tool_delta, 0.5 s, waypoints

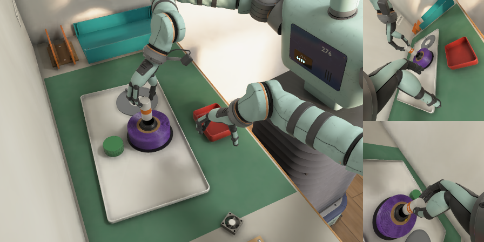R -110 611 662, 0 100 -1, -79 -1 -62, 23, tips 13 21 104, 17 57 105, 3 56 105. L 84 636 554, 0 100 0, 86 0 -51, 80, tips 13 7 104, 18 -86 105, 4 -85 105. Base. Camera 761, -1 72 69, 100 2 0

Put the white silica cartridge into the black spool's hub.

R499496509500500499486t501515496i499490497m500494498 L500500500500500500499t500500500i500500500m500500500 B500500500
